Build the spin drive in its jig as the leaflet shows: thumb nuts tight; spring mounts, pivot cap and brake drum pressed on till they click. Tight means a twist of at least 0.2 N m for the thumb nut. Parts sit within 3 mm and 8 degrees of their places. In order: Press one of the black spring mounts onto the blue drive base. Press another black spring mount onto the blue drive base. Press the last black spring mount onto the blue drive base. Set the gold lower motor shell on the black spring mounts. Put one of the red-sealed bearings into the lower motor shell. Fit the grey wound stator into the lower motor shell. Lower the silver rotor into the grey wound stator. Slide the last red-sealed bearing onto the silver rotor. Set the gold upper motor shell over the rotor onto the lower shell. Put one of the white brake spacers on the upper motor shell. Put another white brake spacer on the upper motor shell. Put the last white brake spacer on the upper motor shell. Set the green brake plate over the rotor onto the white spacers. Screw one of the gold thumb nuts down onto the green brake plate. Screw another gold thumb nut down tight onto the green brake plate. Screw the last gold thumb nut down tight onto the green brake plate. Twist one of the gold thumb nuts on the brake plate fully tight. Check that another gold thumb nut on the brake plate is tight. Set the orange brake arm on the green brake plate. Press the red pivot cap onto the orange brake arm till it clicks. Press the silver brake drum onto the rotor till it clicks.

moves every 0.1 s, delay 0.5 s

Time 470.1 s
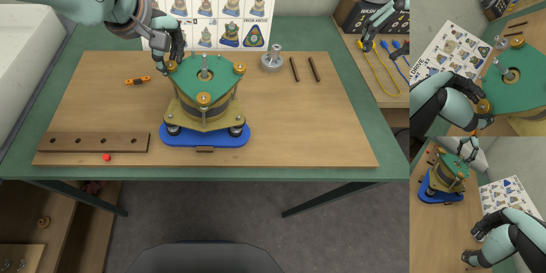C560 R577554324499600500419499559029t512518605i520560605m506560605e628518246 L485563327500600500461500408025t513480604i520443606m505442605e408498280 E500546

Lt502475492i498513495m500509495
hold
L499499499500503500500i497514496m499510496e500500500
L498499499500523500500i497513496
L498499499500544500500
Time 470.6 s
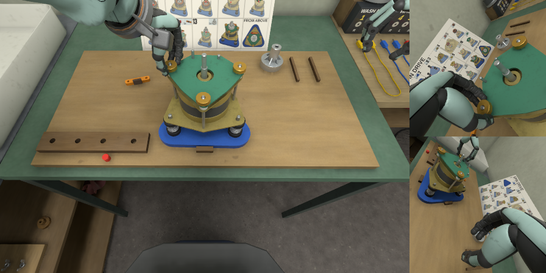C560 R577554324499600500419499559029t512518605i520560605m506560605e628518246 L485563327500600500461500408021t512481605i520447606m505447606e408498279 E500546

L497499501500553500500t502478492i497515494m500511495
L498499502500555500500t499474490i497518493m500511495
L499499501499557499500t495472489i496521492m500510495
L500499499499557499500t492475491i497519493m500507497
L501498498500540498500t496490498i498509498m501501499
L501498497500516499500t501502500i501502500m500497501
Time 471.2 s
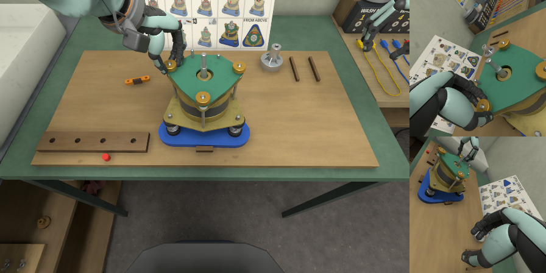C560 R577553324499600500419499559029t512518605i520560605m506560605e628518246 L485563326499600500433499426017t515478604i521447606m504449605e403503280 E500546

Lt503502500i500501500m500494502
L500499496500501501500t502503499i499500499m500494501
Lt501502499i499499499m500495500
Lt501504500i499496499m500493501
Lt496505500i500494498m501489501
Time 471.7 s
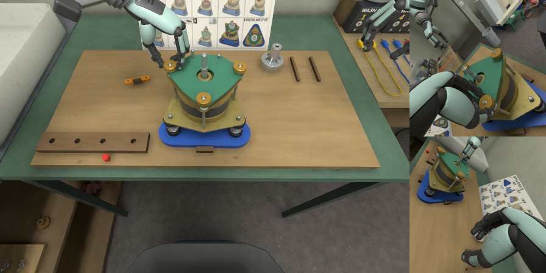C561 R577554323500600500419500559029t512518605i520560605m506560605e628518245 L485563327500600500401501512013t519476604i521444607m504457602e404521288 E500546

Lt494503501i500496499m501491501
L499498499t493500501i500499500m501495501
Lt495498500i500501500
Lt496498500
hold
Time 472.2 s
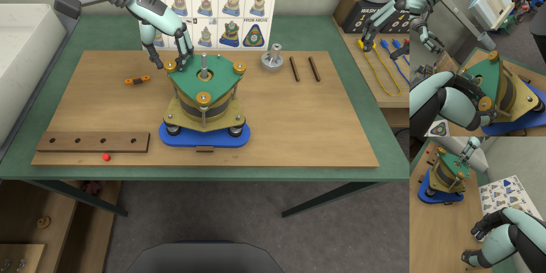C560 R577553323500600500419499559029t512518605i520560605m506560605e628518246 L485563327500600500401500515023t522480603i520442606m504448604e405521290 E500546

hold
L498499496500489500500
L498499494501476500500e488487488
L498498495501463500500e489477483
L499498497500454499500e493470481
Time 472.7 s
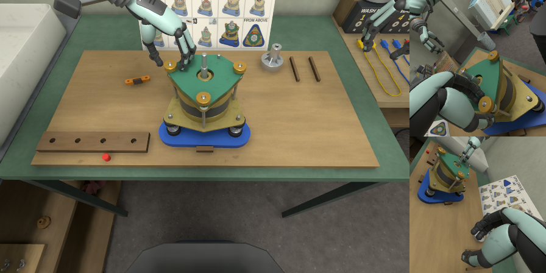C560 R577553324500600500419499559029t512518605i520560605m506560605e628518246 L485563327500600500401500515030t514482604i520439605m505440605e405521290 E500546

L499498498500450499500
L500498499501448500500
L500498499501448500500
L500498500501448500500
L500498500501448500500
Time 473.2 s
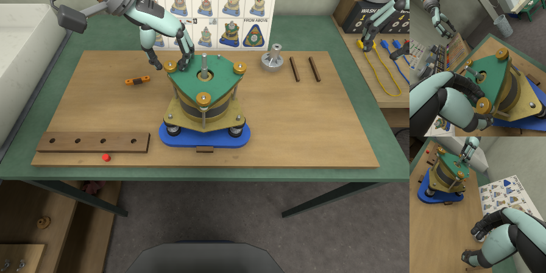C560 R577553324499600500419500559029t512518605i520560605m506560605e628518246 L485564326499600500402499481029t513481604i520439605m505440605e401515284 E500546

L500498499501448500500
L499498499501448501500
L499498500501450501500e557481500
L499497499501459501500
L499498499500471501500
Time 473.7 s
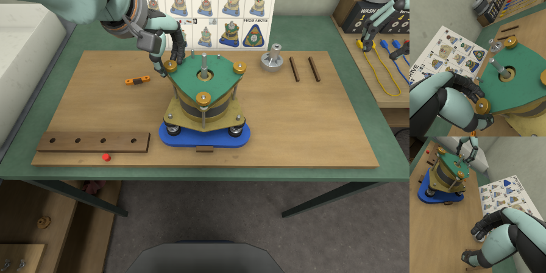C560 R577553324500600500419500559029t512518605i520560605m506560605e628518246 L485564326500600499460499408029t513481604i520439605m505440605e409496278 E500546

L499498499500484501500
Lt500498500i500502500m500503500
L499499498t500496500i500505500m500505500
Lt500496500m500505500
Lt500499500i500505500m500505500
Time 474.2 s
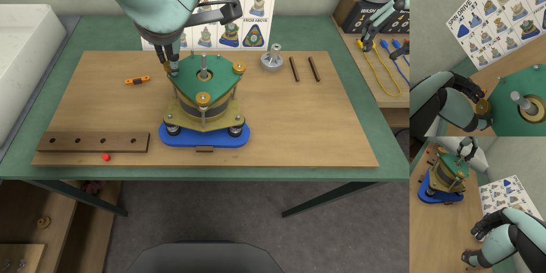C560 R577554324499600500419500559029t512518605i520560605m506560605e628518246 L485563326501600500549500413029t513481604i520439605m505440605e435483277 E500546

Lt500501500i500505500m500505500
Li500503500m500501500
Lt501488497i499504498m500505497
Lt502476493i498509497m500510495
L499498498500504500500t503473490i498511496m500512494
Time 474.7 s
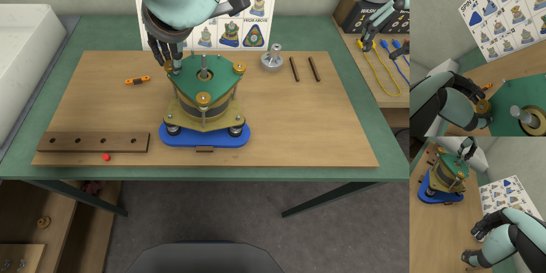C560 R577553324500600500419500559029t512518605i520560605m506560605e628518246 L485563326500600500561500421023t513479604i520443605m505444605e441482277 E500546

L498498499500524500500
L497499499499546500500t503473489i498513495m499514494
L497498500500556500500t502472489i498514495
L497498501500558499500t498472488
L499499500500558499500t493472488i498516494m500510495
